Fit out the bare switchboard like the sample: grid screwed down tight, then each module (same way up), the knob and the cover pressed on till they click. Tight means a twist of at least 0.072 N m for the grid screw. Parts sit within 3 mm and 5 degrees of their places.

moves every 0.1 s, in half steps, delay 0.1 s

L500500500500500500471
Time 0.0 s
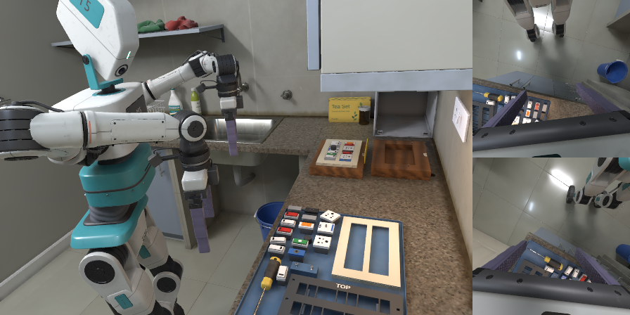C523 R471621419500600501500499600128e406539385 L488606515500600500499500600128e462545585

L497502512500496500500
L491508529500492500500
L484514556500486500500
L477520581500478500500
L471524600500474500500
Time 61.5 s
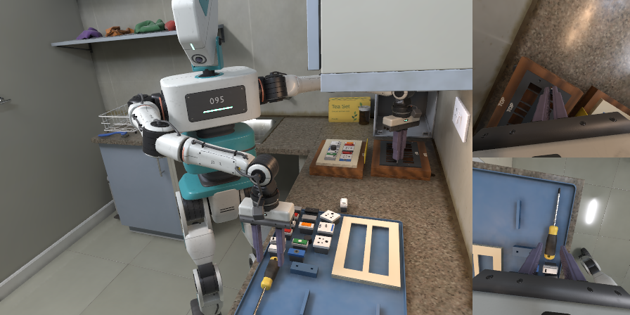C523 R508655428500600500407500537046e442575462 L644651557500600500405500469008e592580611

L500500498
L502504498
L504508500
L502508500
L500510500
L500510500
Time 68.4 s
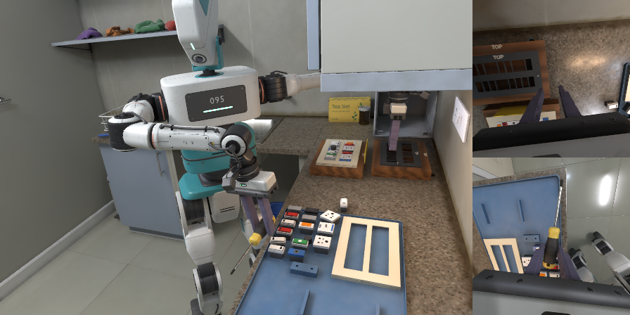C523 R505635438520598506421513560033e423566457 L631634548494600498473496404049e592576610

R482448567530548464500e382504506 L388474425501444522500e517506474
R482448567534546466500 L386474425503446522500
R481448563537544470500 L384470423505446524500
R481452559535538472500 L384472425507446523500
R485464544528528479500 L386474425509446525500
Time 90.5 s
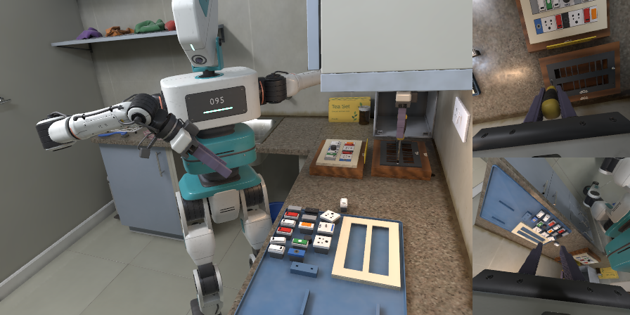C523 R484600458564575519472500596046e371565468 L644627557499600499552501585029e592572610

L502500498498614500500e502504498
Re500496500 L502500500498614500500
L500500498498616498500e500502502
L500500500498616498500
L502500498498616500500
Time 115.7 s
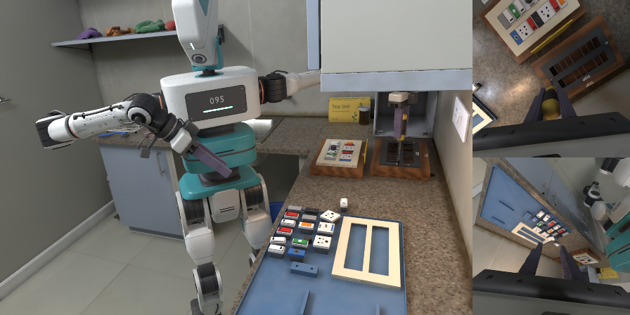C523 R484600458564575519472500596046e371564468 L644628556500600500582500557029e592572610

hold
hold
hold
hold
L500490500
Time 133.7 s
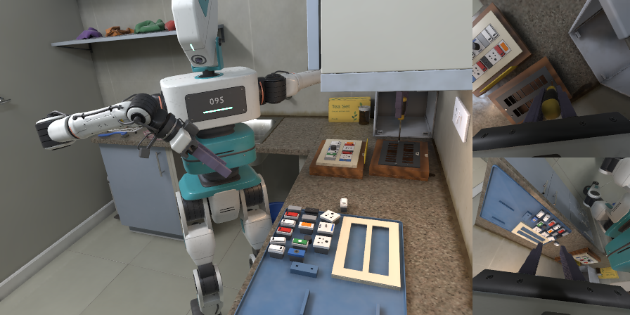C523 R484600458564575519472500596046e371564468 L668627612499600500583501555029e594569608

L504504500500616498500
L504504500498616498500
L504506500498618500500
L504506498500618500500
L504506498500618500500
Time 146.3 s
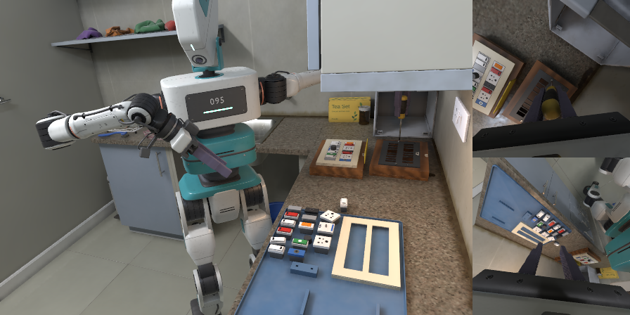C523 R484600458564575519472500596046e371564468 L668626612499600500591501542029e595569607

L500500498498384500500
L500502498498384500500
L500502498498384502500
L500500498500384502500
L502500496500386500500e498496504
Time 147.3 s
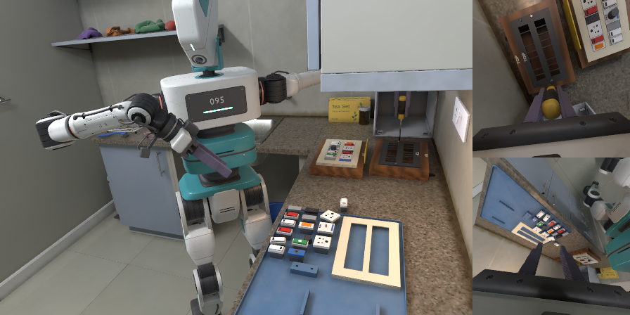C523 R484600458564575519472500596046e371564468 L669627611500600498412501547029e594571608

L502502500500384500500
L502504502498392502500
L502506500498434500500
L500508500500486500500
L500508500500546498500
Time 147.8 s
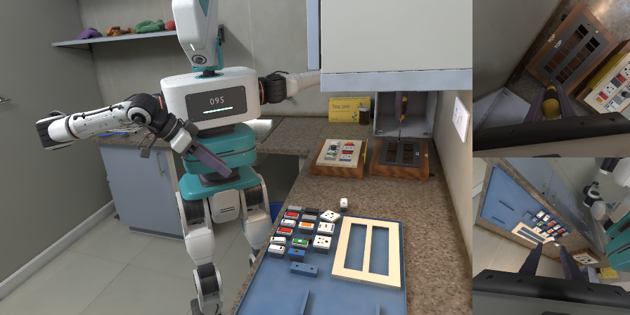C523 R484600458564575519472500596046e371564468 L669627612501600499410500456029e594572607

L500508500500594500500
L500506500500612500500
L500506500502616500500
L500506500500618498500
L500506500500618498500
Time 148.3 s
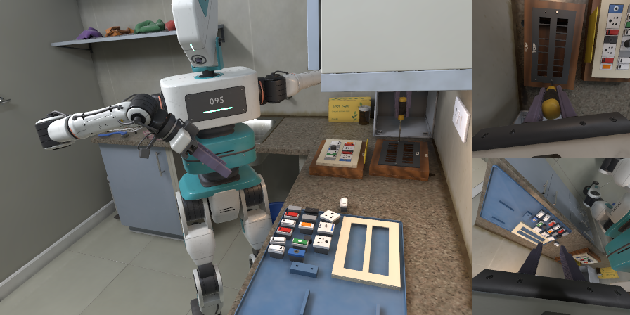C523 R484600458564575519472500596046e371564468 L668628611500600499406501533029e594571608

L500506500500618498500
L502506500500618500500
L502506502500618500500
L502506500500616498500
L502506502500616498500
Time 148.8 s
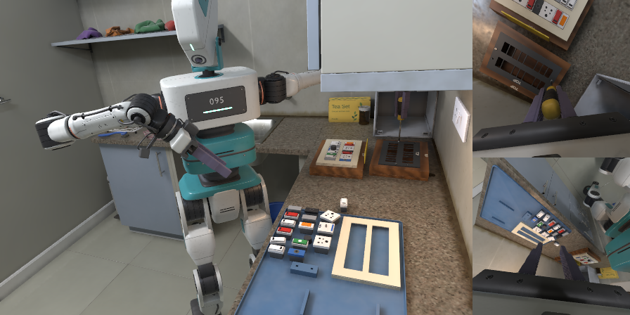C523 R484600458564575519472500596046e371564468 L668628612499600499499501600029e594570608

L502506502500618498500
L504506500500618500500
L504506500500618500500
L504506500500618500500
L504506500498618500500
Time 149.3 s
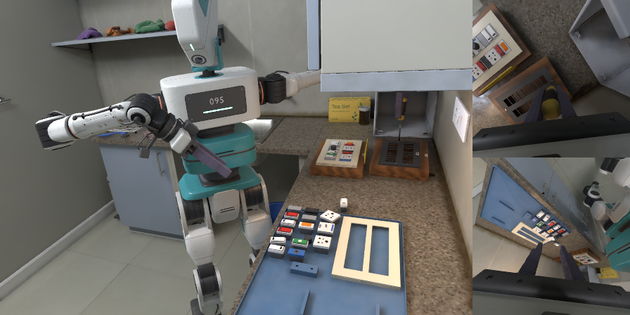C523 R484600458564575519472500596046e371564468 L668628612499600501583500555029e594570608

L504506500498618500500
L504506500498618500500
L502506498498618500500
L502506498500616500500
L502506498500616500500
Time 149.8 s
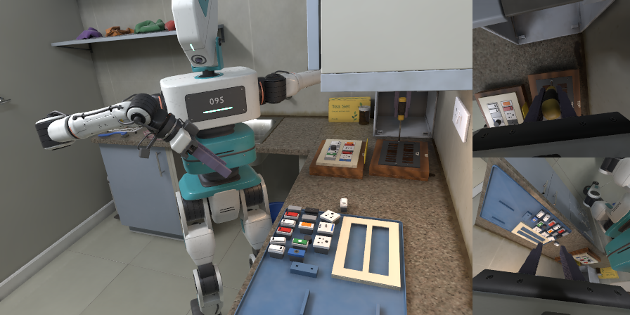C523 R484600458564575519472500596046e371564468 L669628613500600501586501450029e594569607

L502506498498610500500
L502506498498570500500
hold
hold
hold
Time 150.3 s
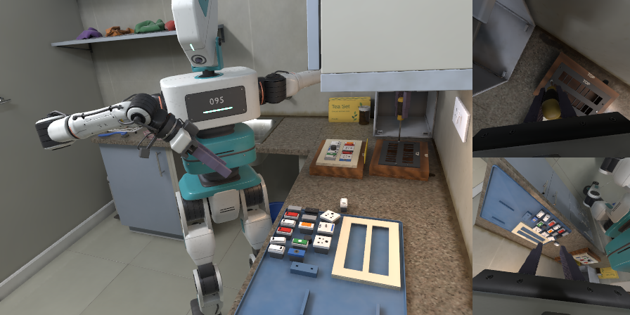C523 R484600458564575519472500596046e371564468 L669628612501600501530500405029e594569608

L500496498
L500488498498494502500
L500488500500452500500
L498494502500408500500
L498500502500388500500
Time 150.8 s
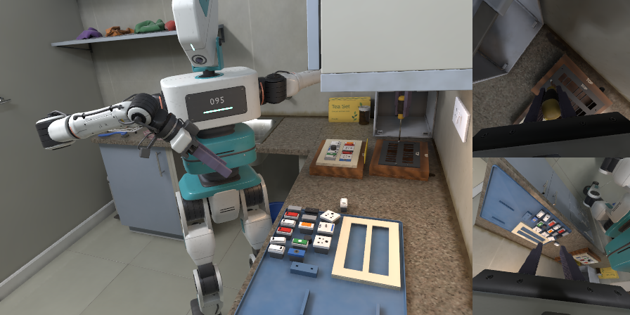C523 R484600458564575519472500596046e371564468 L669626612500600500553500415029e594568607

L498502500500384502500
L498500500500386502500
L498500498500386500500
L498500498500384500500
L498500500500384500500
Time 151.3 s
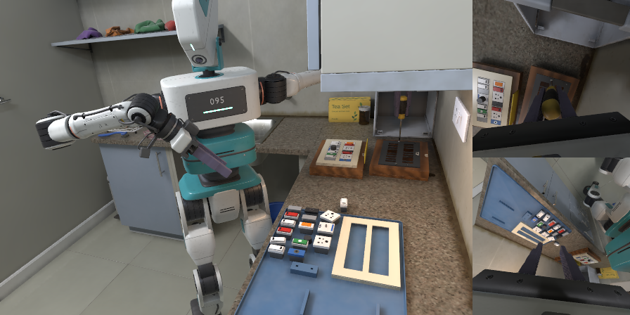C523 R484600458564575519472500596046e371564468 L668626612500600500600500509029e594569607

L498500498498386502500
L498500498498386502500
L500500498500384500500
L500500498500384500500
L500500498500384500500
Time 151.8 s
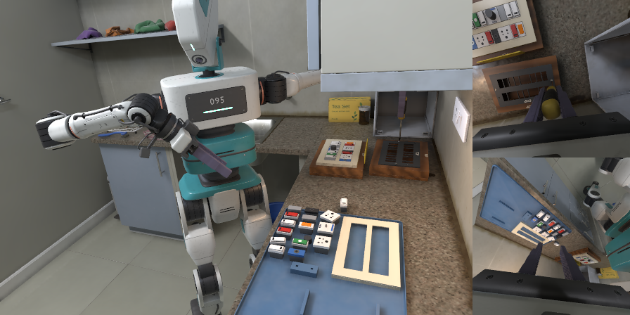C523 R484600458564575519472500596046e371564468 L668626612500600499525501597029e594570608

L500500498500384502500
L500500498498386502500
L502500498498386500500
L502500500500384500500
L502500500500384500500
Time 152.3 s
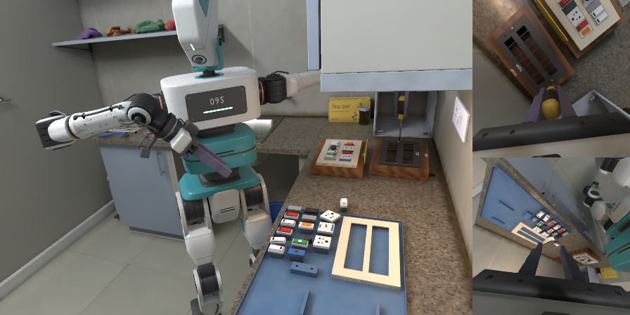C523 R484600458564575519472500596046e371564468 L668627611500600498432501573029e594571607

L502500500500386500500
L502502500500386500500
L502502500498384500500
L500504502498392500500
L500508502500434500500
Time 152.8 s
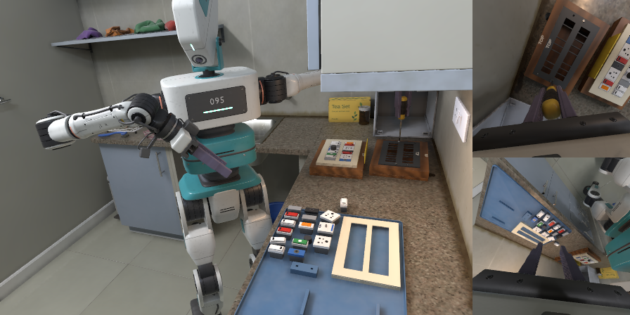C523 R484600458564575519472500596046e371564468 L669627611501600499404501473029e594572608

L500508500500486500500
L500508500500546500500
L500506500500586500500
L502506500500564500500
L502506500
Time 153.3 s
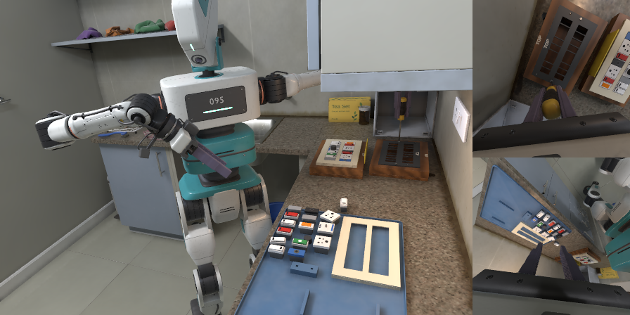C523 R484600458564575519472500596046e371564468 L669628611501600499400501493029e594572608

hold
hold
L502506500500550500500
L500506500500600500500
L500506500500616498500
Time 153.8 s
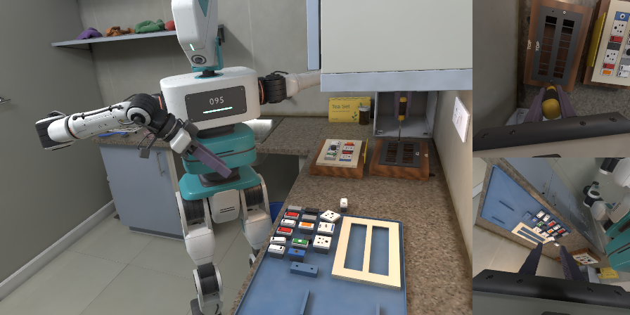C523 R484600458564575519472500596046e371564468 L668628611500600499403501522029e594572608

L500506502500618498500
L502506502500618500500
L502506500500618500500
L502506500500618498500
L502506500500618498500
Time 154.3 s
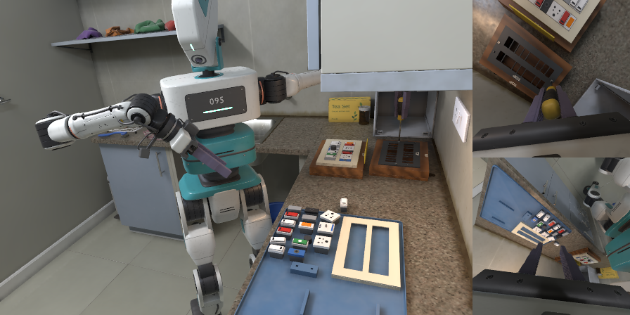C523 R484600458564575519472500596046e371564468 L668628612499600499477501597029e594571608

L502506502500616498500
L502506502500616500500
L504506500500618500500
L504506500500618500500
L504506500498618500500
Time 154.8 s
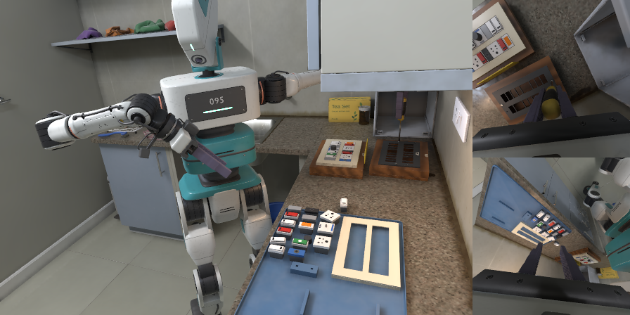C523 R484600458564575519472500596046e371564468 L668628612499600500576500564029e594570608

L504506500498618500500
L504506498500620500500
L502508498500614500500
L502508498498588500500
L502502500500488500500
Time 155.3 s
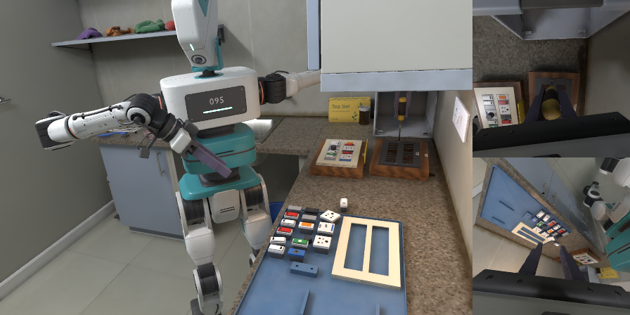C523 R484600458564575519472500596046e371564468 L668628613500600501594500466029e594570607

hold
hold
hold
hold
L502498500
L502496500
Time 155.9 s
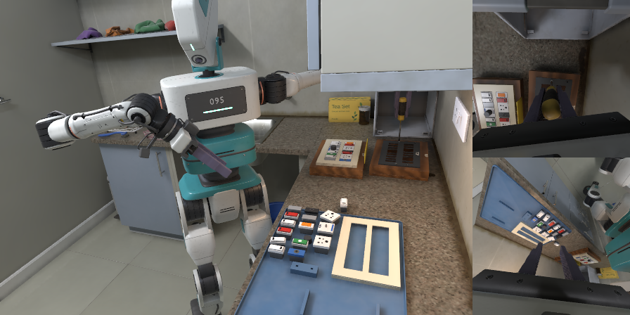C523 R484600458564575519472500596046e371564468 L668628612500600501598501478029e594570607

L500494500
L500494500500500498500
L500492500500498498500
L500492500500496498500
L500498500500498500500
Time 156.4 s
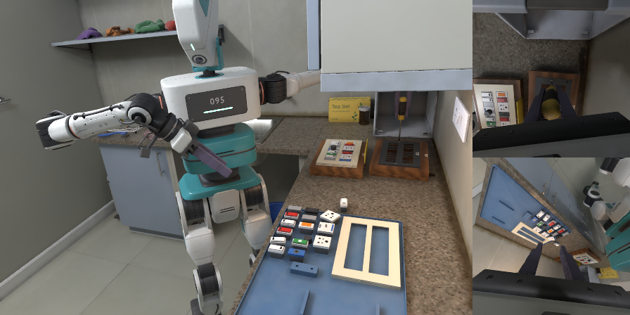C523 R484600458564575519472500596046e371564468 L669627612500600501598500479029e594569607

hold
L500500500500502502500
hold
hold
hold
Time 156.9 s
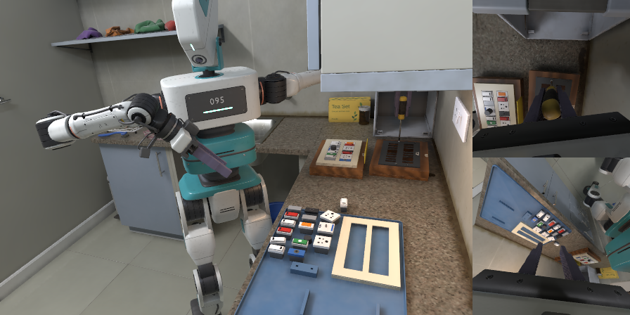C523 R484600458564575519472500596046e371564468 L669627613499600501598501479029e595569607

L500490500
L498480498
L498472496
L493468489
L477474460498498504500
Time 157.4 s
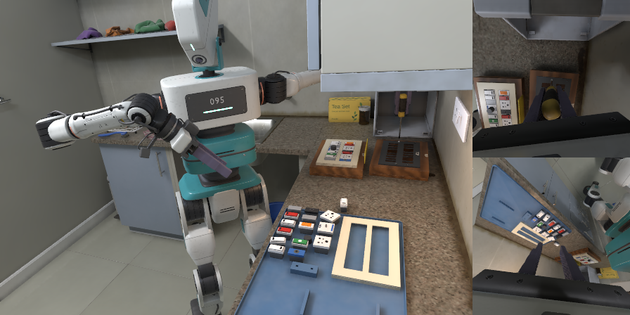C523 R484600458564575519472500596046e371564468 L668623612499600501598501479029e595568606

L460484432497494508500
L445492410497492510500e483500526
L435496395497492510500e479480527
L430500387495492513500e487468514
L428500388494492515500e498482500
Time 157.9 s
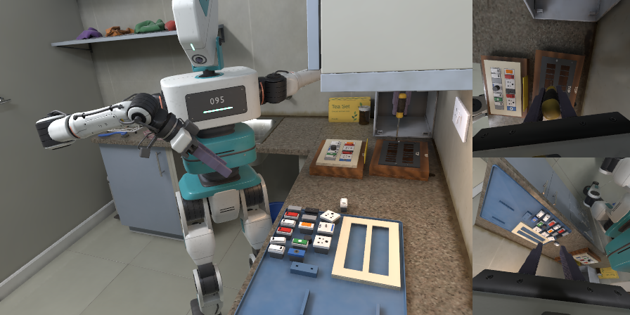C523 R484600458564575519472500596046e371564468 L655619589493600500599507485029e590564613

L430500387494492515500e505488491
L432500387496492515500e510488483
L432498387496492515500
L432498385496492515500
L432498385495492513500
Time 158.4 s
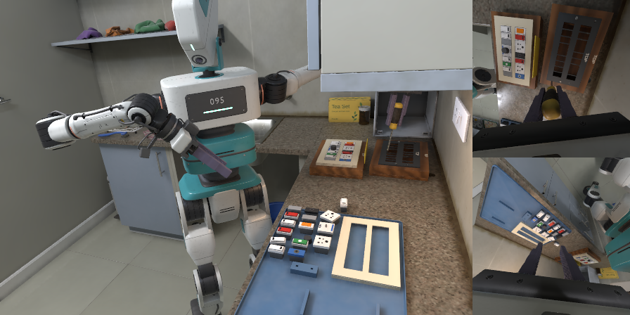C523 R484600458564575519472500596046e371564468 L638619562482598496598518491029e592562610

L432500387497492512500
L433498389498492514500
L433498389498492514500
L435498389497492512500
L435498389497494512500
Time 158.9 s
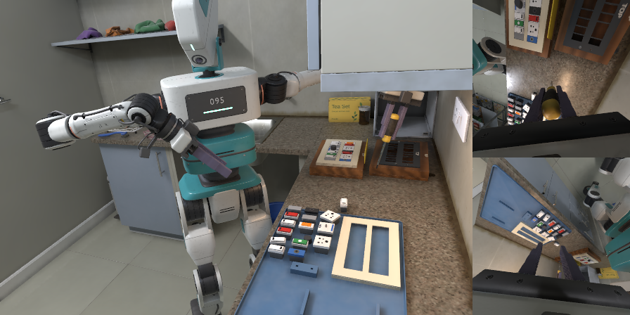C523 R484600458564575519472500596046e371564468 L617619527469595492595531499029e601568594

L431498389498494514500
L427498392498492514500
L424498398497492512500
L416496403497492512500
L409496410499492512500e505516437
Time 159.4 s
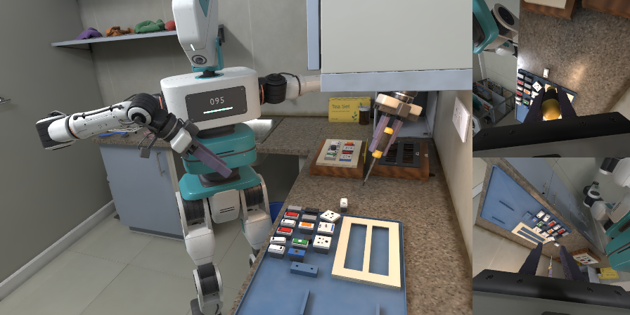C523 R484600458564575519472500596046e371564468 L600618500459591489591541504029e605573577

L404498417500492514500e501512441
L396496424498492514500e499510442
L391498432500494514500
L386498441499494512500
L381496450499494512500
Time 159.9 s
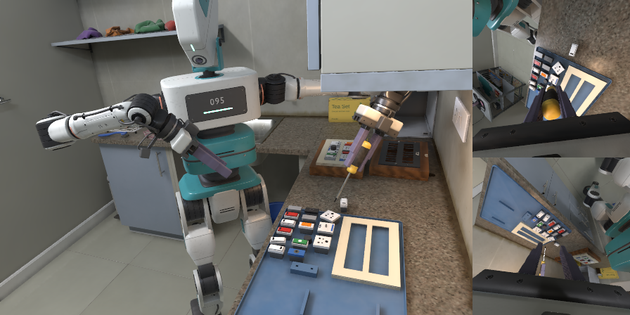C523 R484600458564575519472500596046e371565468 L572618477450585486585552510029e605578560

L378496460499494512500
L377498466500494514500
L376498474499494512500e487510455
L375498478499494512500e484508453
L373496481499494512500
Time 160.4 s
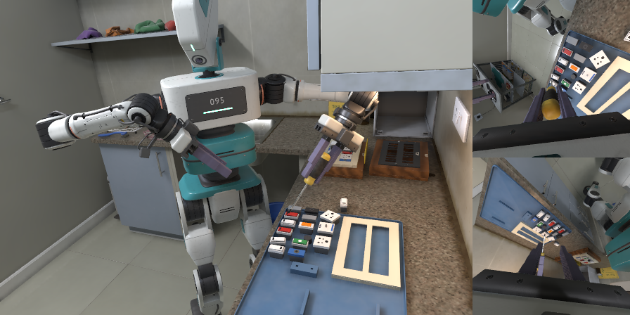C523 R484600458564575519472500596046e371564468 L538617466441579483578561515029e602582546

L373498483499496512500
L373498483499496512500
L377500482501496510500
L393504484501496510500e465510444
L416508488499496508500
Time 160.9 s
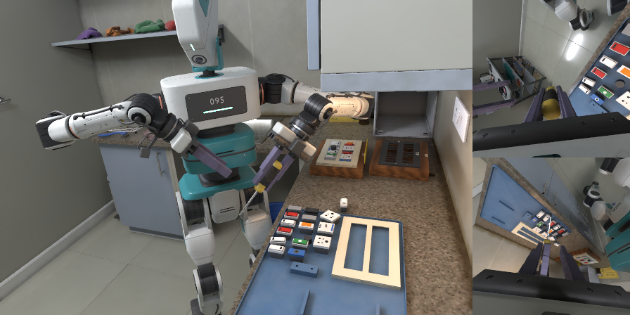C523 R484600458564575519472500596046e371564468 L502617460434573481571568519029e594586528

L453518491
L483526496
L498518498500500502500
hold
L502500500
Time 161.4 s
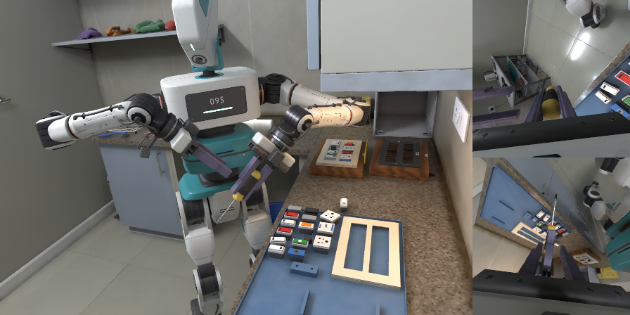C523 R484600458564575519472500596046e371564468 L489621458432570480567571520029e589589522

hold
hold
R512514503
R527528505
R539540507500498500500
R545544507
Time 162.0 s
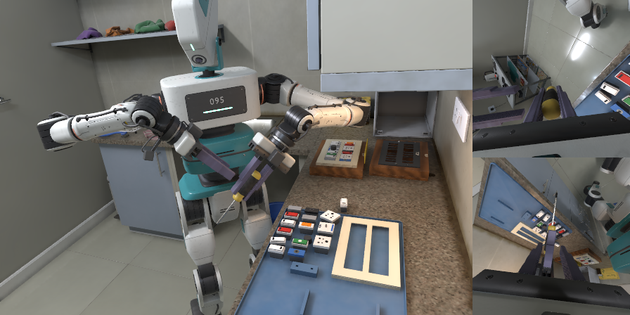C523 R487603458564575519472500596046e373565467 L490621458432570480567571520029e589589522

R539540507
R531534508
R523528507
R519522506
R512514503498500500500
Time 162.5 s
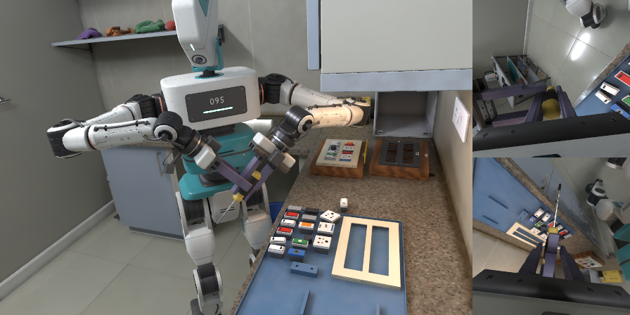C523 R497613461564575520471500596046e380569463 L490621458432570480567571520029e589589522

R506508501
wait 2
R500500500500500500460
R500500500500500500460
R500500500500500500460
hold
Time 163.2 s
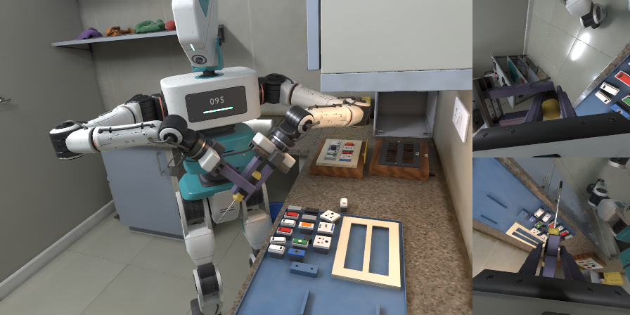C523 R499615461563575519471501596046e382570462 L490621458432570480567571520029e589589522

hold
R500500502500500500490
R500500500500500500490
R500500500500500500490
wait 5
L500500500500498500521
hold
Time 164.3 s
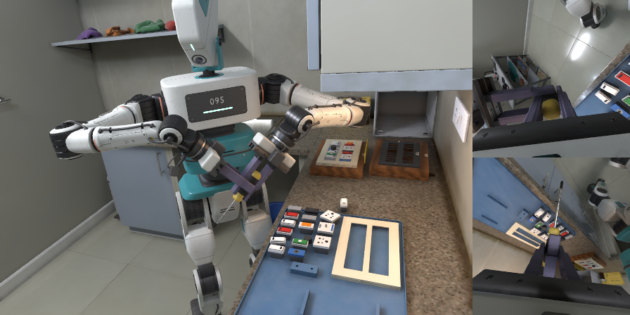C523 R499615461564575519471501596033e382570462 L490621458432570480567571520029e589589522

L500500500500500500500
hold
hold
R498494498500500500500
R500498500e502494500 L506492501
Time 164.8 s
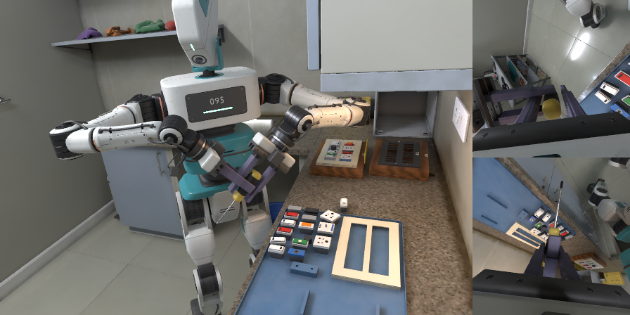C523 R499615461564575519471501596033e382570462 L490621458432570480567571520050e589589522

Re502494500 L519480506
L533466510
L548450514
L558442517
L558440517
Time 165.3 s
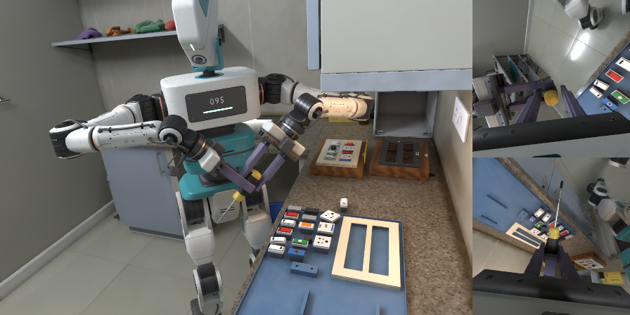C523 R499615461564575519471501596033e382569462 L499612461432570479567571520050e593586527

R503506494495494505500 L548450514
R508516479485486512500 L533466510
R513530458474474519500 L521480504
R518540444467464526500
R519546435464456532500e604478478
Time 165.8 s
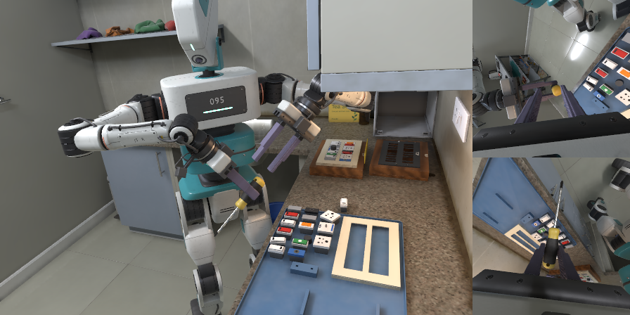C523 R501620455552584517456510589033e389568459 L509602464432570480567571520050e598581533

R518546431464452534500e615478484
R518546431468450536500e622484494
R518548431472448538500e627490505
R519548435476452535500
R516550446481458530500
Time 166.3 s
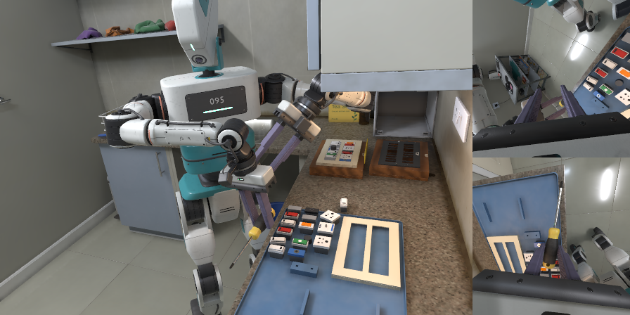C523 R506633436515599507416509554033e421564457 L508602464432570480567571520050e597581533

R509556461488470521500
R504560479493484511500
R501562490496494504500
R500560496
R500560500
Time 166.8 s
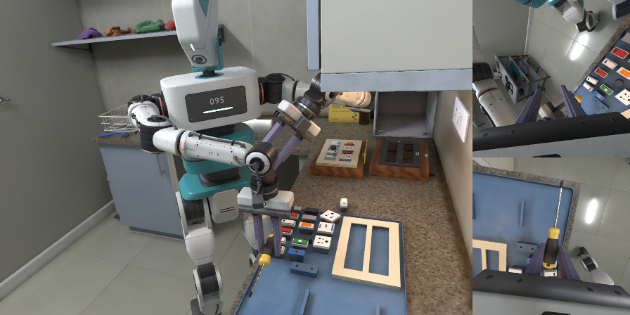C523 R508649429500600501407500536033e441571461 L508602464432570480567571520050e597581533

R500562500
R500556500e507522505
R500544500e505514505
R500530500e504516504
R500522500
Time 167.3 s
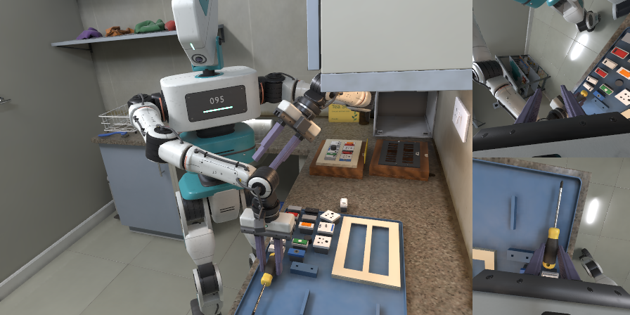C523 R508664429500600501407500536033e443580463 L508602464432570480567571520050e598581533

R500512500
R500504500 L500498500
hold
hold
R500500500
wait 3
R500500500500500500513 L513518505509492493481
